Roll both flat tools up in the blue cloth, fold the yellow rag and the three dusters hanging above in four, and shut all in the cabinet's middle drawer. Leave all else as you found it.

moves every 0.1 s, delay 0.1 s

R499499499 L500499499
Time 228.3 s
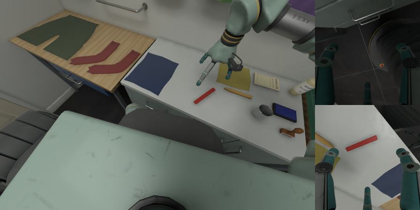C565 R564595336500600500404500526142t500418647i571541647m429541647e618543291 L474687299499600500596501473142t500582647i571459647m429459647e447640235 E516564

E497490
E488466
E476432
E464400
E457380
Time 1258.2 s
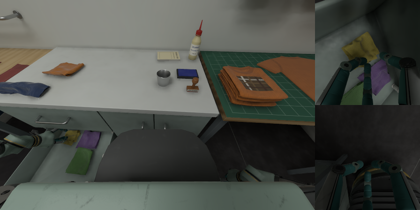C551 R606695261500600500451500413024t500480647i518510646m483510647e642582233 L343672317510588547501453588024t500541647i508495647m491495647e358566249 E500552

L503480472489499497500
L503482471489500497500
L504483473489500497500
L504486477491500498500
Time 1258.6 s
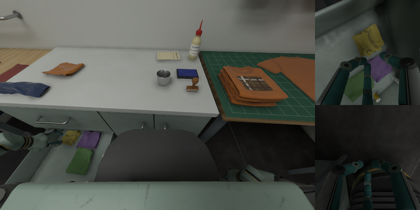C551 R606695261500600500451500413024t500480647i518510646m483510647e642582233 L344666307513593536499464593024t500541647i508495647m491495647e357559244 E500552

L503489482493500498500
L502493489
hold
hold
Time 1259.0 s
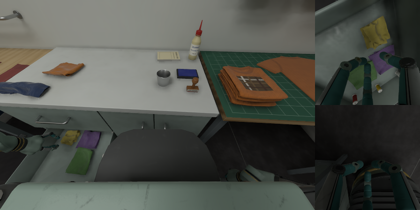C551 R606695261500600500451500413024t500480647i518510646m483510647e642582234 L345662301515595527498473596024t500541647i508495647m491495647e356555240 E500552

hold
L500496499500499500500
L501492497499498500500
L502486495498496499500
L502480493496494499500
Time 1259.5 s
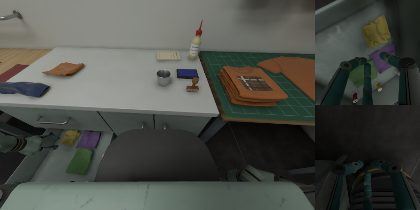C551 R606695261500600500451500413024t500480647i518510646m483510647e642582234 L346661300515595527497474596024t500541647i508495647m491495647e356554239 E500552

L503473490495492498500
L504468488494491498500
L505462486493490497500
L506458486492488497500
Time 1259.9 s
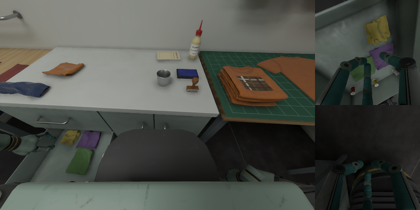C551 R606695261500600500451500413024t500480647i518510646m483510647e642582234 L346655298515596523489478597024t500541647i508495647m491495647e356550235 E500552

L506455487491487496500
L507453488490486496500
L508453490490485496500
L509453492490484496500
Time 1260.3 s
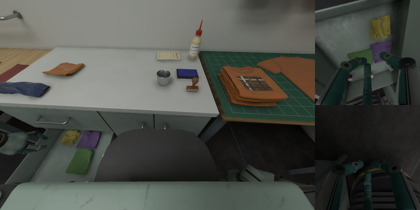C551 R606695261500600500451500413024t500480647i518510646m483510647e642582234 L348639293516598515473489596024t500541647i508495647m491495647e357542227 E500552

L509454495491481497500e503488486
L510455498493479497500e503490486
L511456500494477498500
L512457501495476499500
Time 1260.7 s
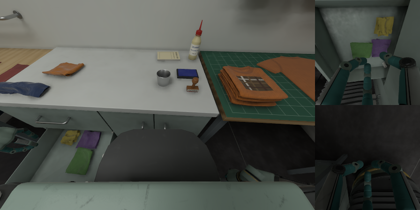C551 R606695261500600500451500413024t500480647i518510646m483510647e642581234 L351625291517598510453499588024t500541647i508495647m491495647e358538222 E500552

L512458502495476500500
L512459503495476500500
L513460504495477499500
L513461504495476499500
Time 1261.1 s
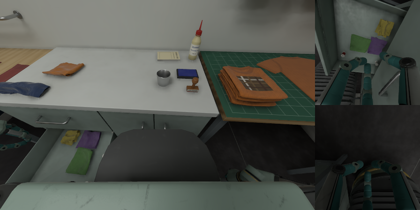C551 R606695261500600500451500413024t500480647i518510646m483510647e642582234 L355611292514599509431504572024t500541647i508495647m491495647e359535220 E500552

L513462504495476499500
L513462505495476499500e500498502
L512464506495476499500e499501505
L512465507495477499500
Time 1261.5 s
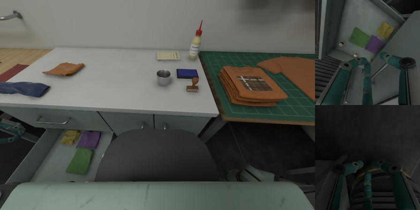C551 R606695261500600500451500413024t500480647i518510646m483510647e642582234 L359599294513599507414508551024t500541647i508495647m491495647e359534220 E500552

L512466507495477500500
L512467507495477500500
L512467509496476500500
L512467511497476500500
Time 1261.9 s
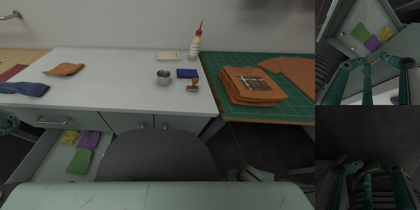C551 R606694261500600500451500413024t500480647i518510646m483510647e642581234 L363588297512599505404510526024t500541647i508495647m491495647e358534224 E500552

L511467513498476501500
L511468515498476501500
L511470517498478501500e496516530
L510474517498481501500e496523536
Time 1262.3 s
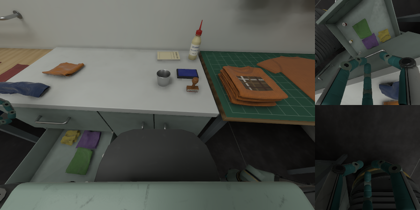C551 R606694261500600500451500413024t500480647i518510646m483510647e642581234 L366579300510599506401510502024t500541647i508495647m491495647e358535228 E500552

L508478515498483500500e496534540
L505484511499486500500e498534536
L505488509500489499500e500530531
Re500501500 L505491508500492499500e501519524
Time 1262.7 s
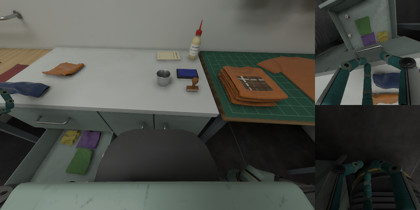C551 R606695261500600500451500413024t500480647i518510646m483510647e642581233 L368572306508600505402509480024t500541647i508495647m491495647e356546242 E500552

L506492507500493499500e501509519
Re500501500 L505492507500494500500e501499512
L504492506499494500500e502495509
Re500500500 L503493506499494501500e501493508
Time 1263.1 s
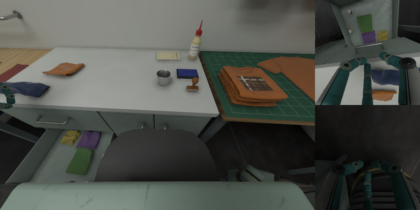C551 R606695261500600500451500413024t500480647i518510646m483510647e642582233 L370569309508599506404510473024t500541647i508495647m491495647e357548247 E500552

L503492509499492500500e502492511
Re500500500 L504490514499488501500e503490515
L505487519499484500500e505488520
L505486524499480501500e506486525
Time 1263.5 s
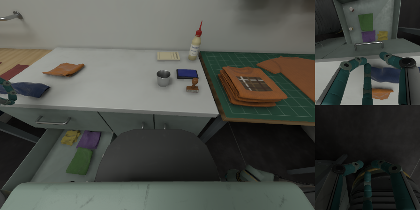C553 R605699259500600500451500413024t500480647i518510646m483510647e641586231 L370572309508600505407509465024t500541647i508495647m491495647e356550247 E500552

L504487528498478501500e507486527
L503489532498477501500e509485531
L502491535498476501500e510487532
L501493539498476501500e513485536
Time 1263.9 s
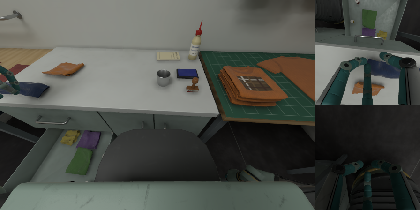C551 R606695261500600500451500413024t500480647i518510646m483510647e642582233 L372563322505600505419507442024t500541647i508495647m491495647e360540260 E500552

L500494542499475501500e514485536
L500495545499476500500e517485538
L500495547499476500500e520483540
L500496547499476501500e523482541
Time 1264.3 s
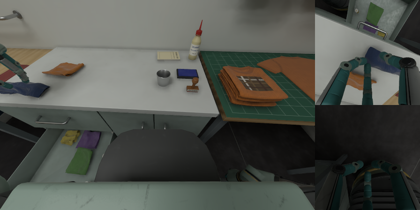C551 R606694261500600500451500413024t500480647i518510646m483510647e642581233 L372562335504600504438506422024t500541647i508495647m491495647e365535272 E500552

L500497547499476501500e526481542
L499499544499479501500e527483540
L499501542499481501500e529484539
L498505539499484501500e530487537
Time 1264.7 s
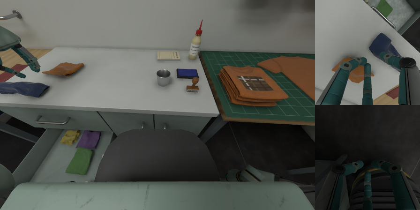C551 R606694260500600500451500413024t500480647i518510646m483510647e642581233 L371561351502600503459504409024t500541647i508495647m491495647e373529285 E500552

L498509537499486501500e531491537
L498512533499489501500e531495535
L499513530499490501500e532499533
L499513525500492501500
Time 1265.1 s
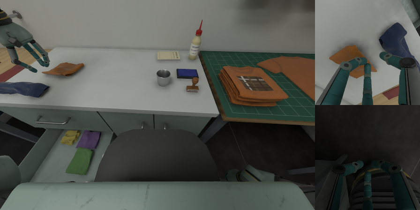C551 R606695260500600500451500413024t500480647i518510646m483510647e642581233 L370564363501600501474502403024t500541647i508495647m491495647e383527297 E500552

L499511521500493501500
L499508515500495501500
L499505511500496501500
hold
